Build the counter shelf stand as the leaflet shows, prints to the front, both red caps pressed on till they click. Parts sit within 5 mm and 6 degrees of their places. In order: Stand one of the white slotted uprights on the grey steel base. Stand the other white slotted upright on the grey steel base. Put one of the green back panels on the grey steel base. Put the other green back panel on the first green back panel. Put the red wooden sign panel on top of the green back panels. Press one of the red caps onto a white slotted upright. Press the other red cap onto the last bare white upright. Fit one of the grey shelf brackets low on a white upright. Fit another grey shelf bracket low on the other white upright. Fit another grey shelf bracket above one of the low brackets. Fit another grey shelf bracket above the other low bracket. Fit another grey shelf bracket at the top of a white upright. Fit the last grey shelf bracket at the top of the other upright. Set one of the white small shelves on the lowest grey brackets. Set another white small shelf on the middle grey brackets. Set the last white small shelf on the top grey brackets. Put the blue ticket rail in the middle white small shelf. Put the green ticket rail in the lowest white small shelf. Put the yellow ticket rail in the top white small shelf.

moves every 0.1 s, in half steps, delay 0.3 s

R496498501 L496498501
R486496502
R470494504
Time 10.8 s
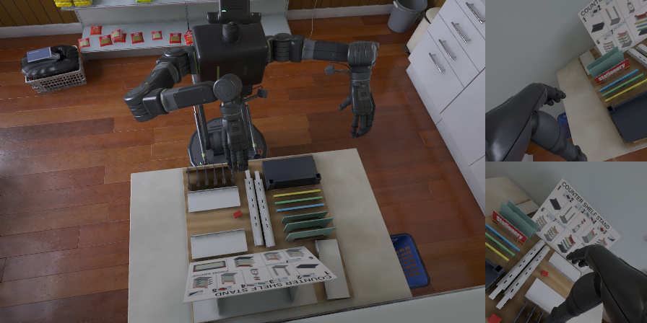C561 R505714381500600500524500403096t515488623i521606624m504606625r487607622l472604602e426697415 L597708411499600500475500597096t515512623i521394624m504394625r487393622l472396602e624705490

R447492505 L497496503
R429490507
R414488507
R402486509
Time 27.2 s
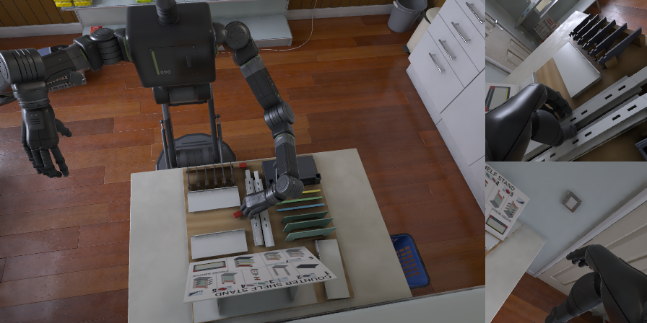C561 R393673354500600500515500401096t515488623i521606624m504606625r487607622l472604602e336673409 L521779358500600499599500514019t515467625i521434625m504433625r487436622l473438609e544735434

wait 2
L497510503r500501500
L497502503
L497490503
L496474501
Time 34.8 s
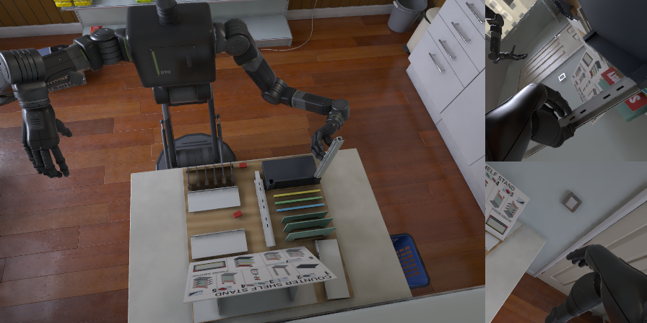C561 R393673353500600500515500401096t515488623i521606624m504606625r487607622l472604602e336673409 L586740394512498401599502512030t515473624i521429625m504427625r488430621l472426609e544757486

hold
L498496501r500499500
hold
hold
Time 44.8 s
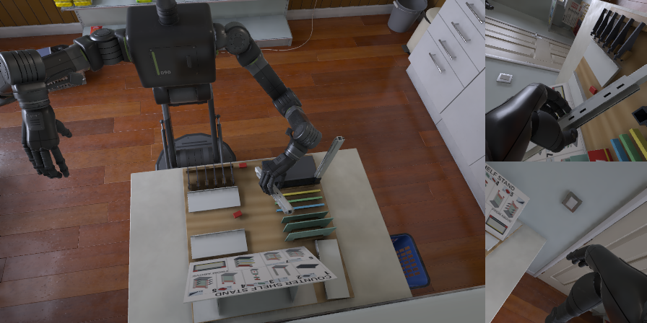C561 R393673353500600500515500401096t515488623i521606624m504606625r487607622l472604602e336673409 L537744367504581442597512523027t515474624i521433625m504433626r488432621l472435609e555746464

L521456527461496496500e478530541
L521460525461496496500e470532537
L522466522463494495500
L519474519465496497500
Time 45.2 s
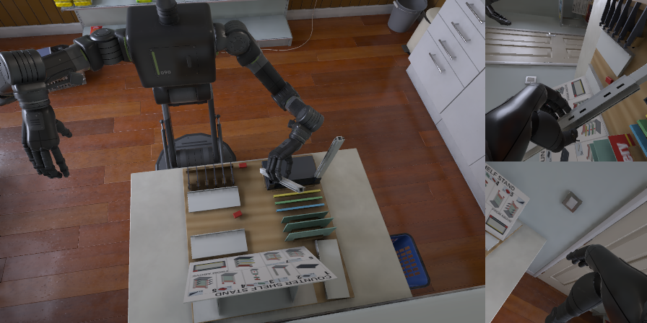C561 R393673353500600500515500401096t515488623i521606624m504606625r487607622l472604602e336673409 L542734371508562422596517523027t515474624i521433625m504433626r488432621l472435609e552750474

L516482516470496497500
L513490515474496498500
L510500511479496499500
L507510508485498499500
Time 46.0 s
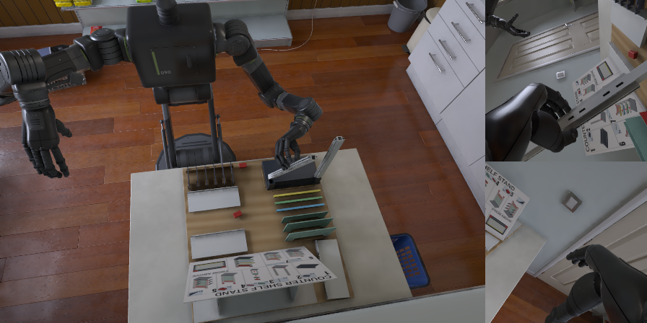C561 R393673353500600500515500401096t515488623i521606624m504606625r487607622l472604602e336673409 L548727377514527405595522520027t516474624i521433625m504433626r488432621l472435609e540760484

hold
hold
L498496501501500496500
L496498499502502493500t499481495m501506498r500502499
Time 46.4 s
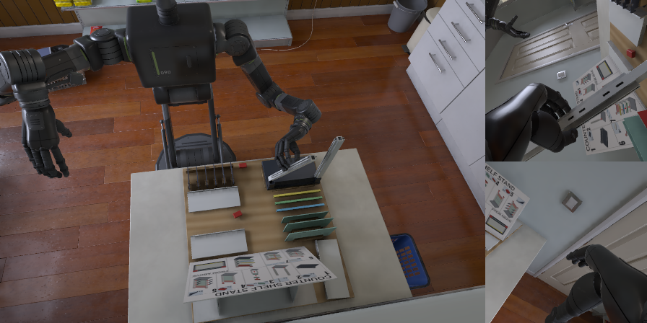C561 R393673353500600500515500401096t515488623i521606624m504606625r487607622l472604602e336673409 L549729377514526404595522520027t516474624i521433625m504433626r488432621l472435609e539760484

L496508499
L500518500
L504516499
L509508495
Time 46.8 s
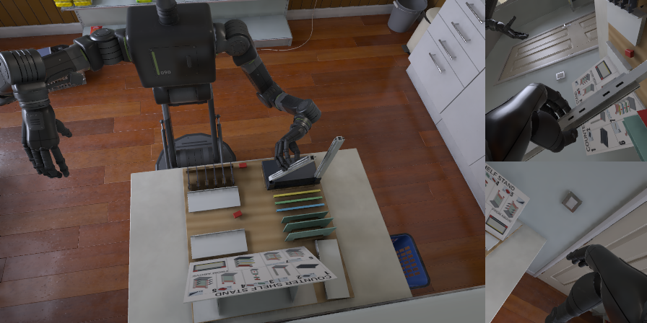C561 R393673353500600500515500401096t515488623i521606624m504606625r487607622l472604602e336673409 L548729377514526405596519519027t515474624i521433625m504433626r488433621l472435609e540760484

L508502493
L504502494497500499500
L490498508491502490500
L474496523483502480500
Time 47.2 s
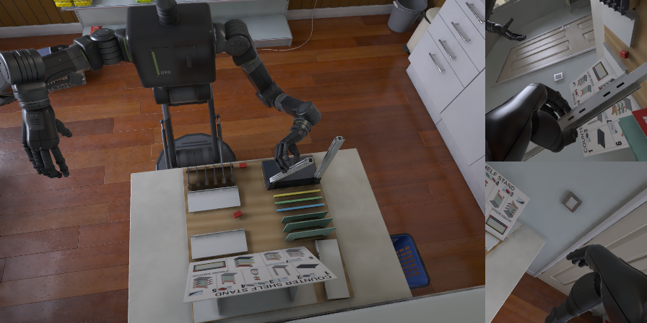C561 R393673353500600500515500401096t515488623i521606624m504606625r487607622l472604602e336673409 L549732376514527405596519519027t515474624i521433625m505433626r488433621l472435609e539760484

L464496531479502475500
L464498531479502475500
L466502530479502475500r500501500
L468506530482502477500
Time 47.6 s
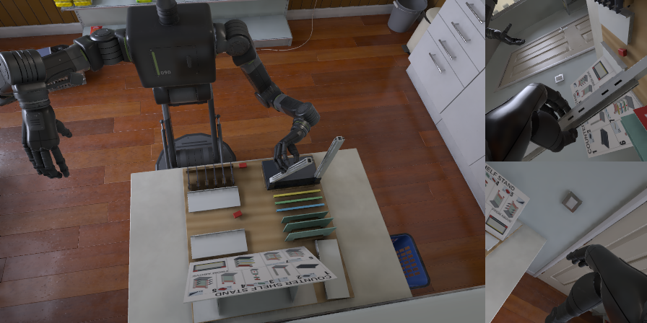C561 R393673353500600500515500401096t515488623i521606624m504606625r487607622l472604602e336673409 L546732378515518403598512517027t515474624i521432625m505433626r488433621l472435609e535763488

L477510520489502485500
L490512509496502493500
hold
Lt503481495
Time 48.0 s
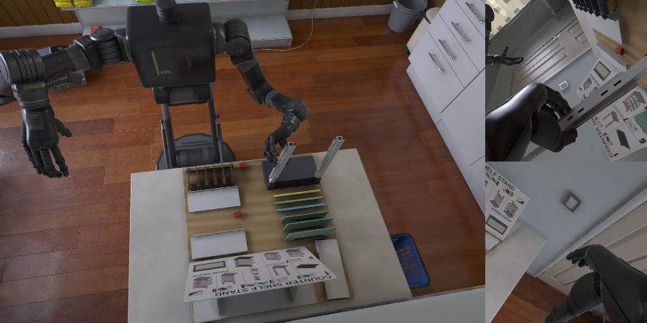C561 R392673354500600500515500401096t515488623i521606624m504606625r487607622l472604602e336673409 L539731384515501401599498515027t514474624i520432625m505433626r488433621l472435609e528765494

hold
hold
L502500499t505481495
L503496497503500501500
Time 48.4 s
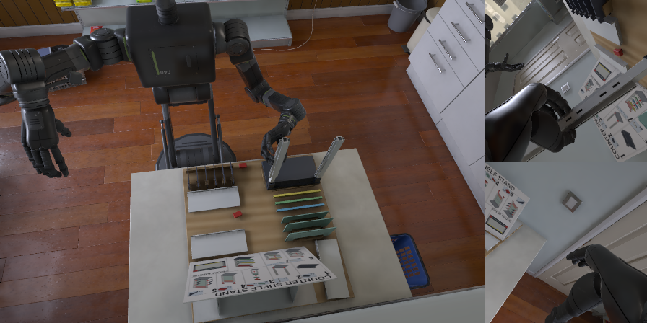C561 R392673354500600500515500401096t515488623i521606624m504606625r487607622l472604602e336673409 L539732384515500401599497515027t512474624i520432625m505432626r488432621l472435609e527765494

L513494489509498510500
L525496479514496518500
L532496475518496523500e529490465
L533496472519496525500
L531494473519496525500
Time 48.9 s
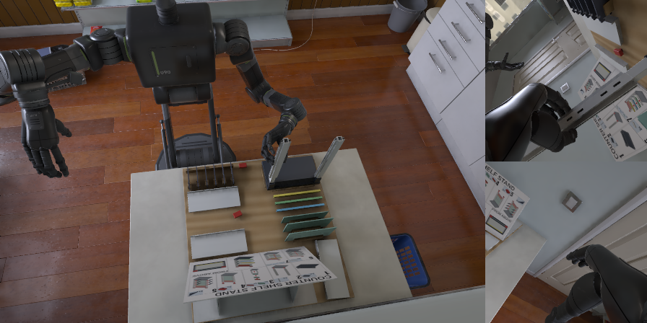C561 R393673354500600500515500401096t515488623i521606624m504606625r487607622l472604602e336673409 L540731383516504401599500516027t515474624i521432625m505433626r488433621l472435609e530764492

L528494476518498523500
L518494486511498515500
L509496495
hold
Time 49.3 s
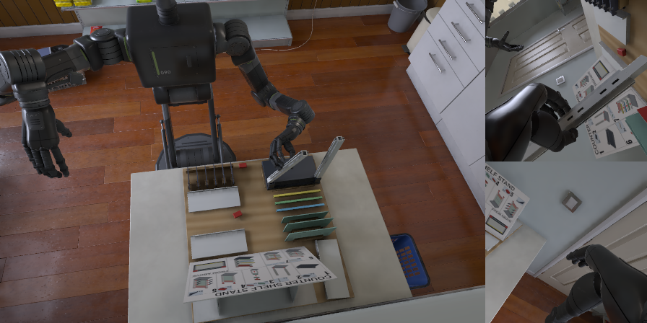C561 R393673353500600500515500401096t515488623i521606624m504606625r487607622l472604602e336673409 L546731378516520403597515519027t516474624i521432625m505433626r488433621l472435609e536762485

hold
hold
L499490504500502494500
L497486505503504491500
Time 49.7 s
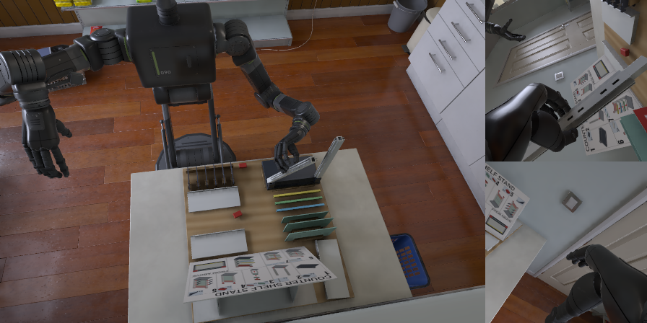C561 R393673353500600500515500401096t515488623i521606624m504606625r487607622l472604602e336673409 L548731376516524404596518520027t516474624i521432625m505433625r488433621l472435609e537761484

L497494505501504491500
L499510503
L503514497
L508510493
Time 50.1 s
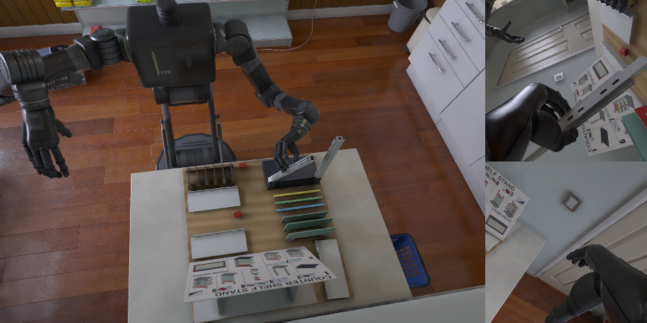C561 R393673353500600500515500401096t515488623i521606624m504606625r487607622l472604602e336673409 L548730377515524404597514519027t516474624i521432625m505433625r488433621l472435609e540760484

L508504493t500481494r500501500
L505500496499502498500
L490498509492502490500
L475496521484504482500
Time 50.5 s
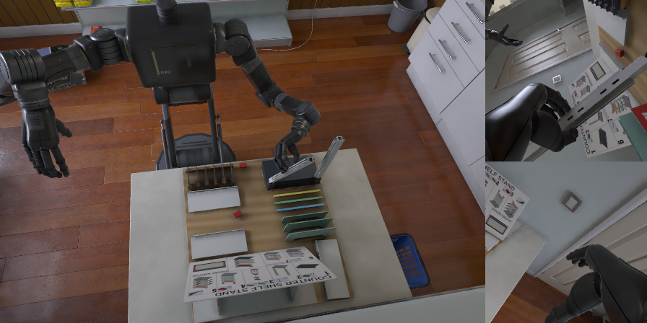C561 R393673353500600500515500401096t515488623i521606624m504606625r487607622l472604602e336673409 L549732376515524404597513518027t516474624i521432625m505433625r488433621l472435609e539760484

L466496530480504477500
L464498531479502475500
L464502531479502473500
L467506528480502477500
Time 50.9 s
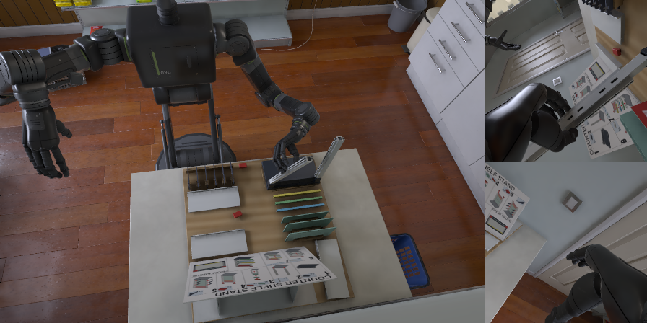C561 R393673353500600500515500401096t515488623i521606624m504606625r487607622l472604602e336673409 L546732378514516402599507515027t516474624i521432625m505433626r488434621l472435609e535762488

L477506520487500485500
L490506509494500494500
L498504501
Lt499482495m499506497r500502500
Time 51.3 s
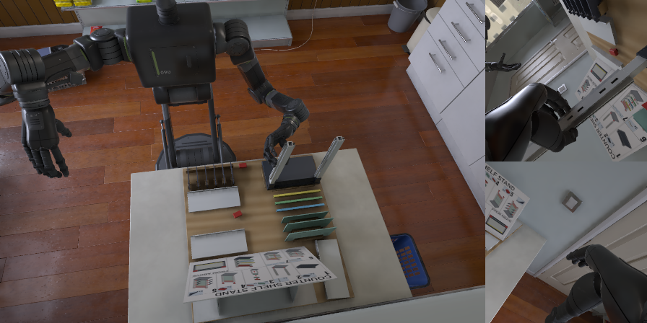C561 R393673353500600500515500401096t515488623i521606624m504606625r487607622l472604602e336673409 L539732384514499401599492514027t516474624i521432625m505433626r488433621l472435609e528765495

hold
hold
L499506503
L499514504
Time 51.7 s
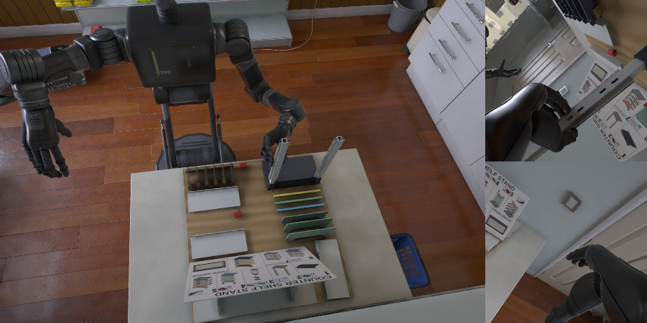C561 R393673353500600500515500401096t515488623i521606624m504606625r487607622l472604602e336673409 L539733384515498401599491515027t516474624i521432625m504433625r488434621l472435609e527765495

L499522503499500498500
L498524501
L500520500
L501514502
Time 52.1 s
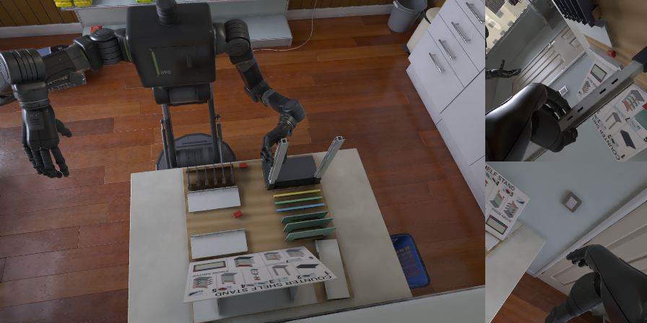C561 R393673353500600500515500401096t515488623i521606624m504606625r487607622l472604602e336673409 L539735385514498401599491515027t515474624i521432625m504433625r488434621l472435609e525766496

L503510501
L500508500
hold
hold
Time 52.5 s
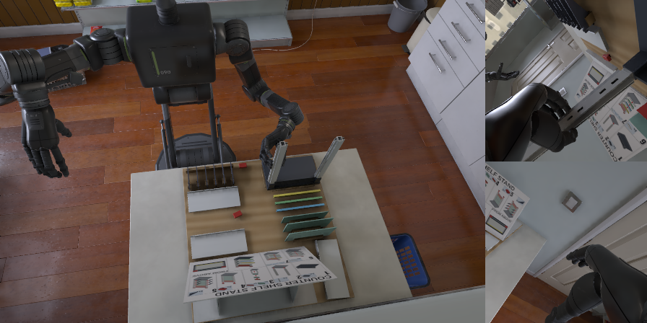C561 R393673353500600500515500401096t515488623i521606624m504606625r487607622l472604602e336673409 L538739385514497401598490515027t515474624i521432625m504433625r488434621l472435609e524766497

hold
Lt500491498i500506499m500503499
Lt501500500i500501500m500501500r500501500
Lt500501500i500499500m500499500r500499500l500499500
Lt500501500i500498500m500498500r500498500l500498500
Lt500501500i500497500m500497500r500497500l500497500
Lt500502500i500497500m500497500r500496500l500496500
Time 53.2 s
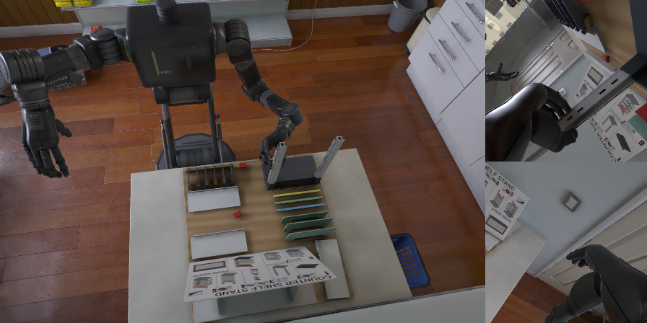C561 R393673353500600500515500401096t515488623i521606624m504606625r487607622l472604602e336673409 L538740385514497401598490515030t515476624i521431626m504432625r488433622l472435609e523766497

Lt500505500i500495500m500495500r500492500l500490500
Lm500495500l500490500
Li500498500
hold
Ll501499500
